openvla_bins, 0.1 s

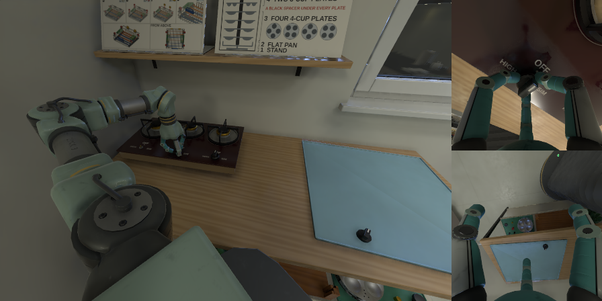R 454 275 69, 0 77 64, -64 -50 59, 142, tips 0 -82 147, 71 41 147, -71 41 147. L -220 0 740, 1 76 65, 48 -58 66, 29, tips 0 23 144, 19 -10 143, -19 -13 143. Base. Head 50 40. Camera 558, 0 -77 -64

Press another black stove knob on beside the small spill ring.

128 128 128 128 128 128 255 128 128 128 128 128 128 128 128 128 128 124 126 128 128 128 26 128 128 128 128 128 128 128 128 128 128 128 128 128 128
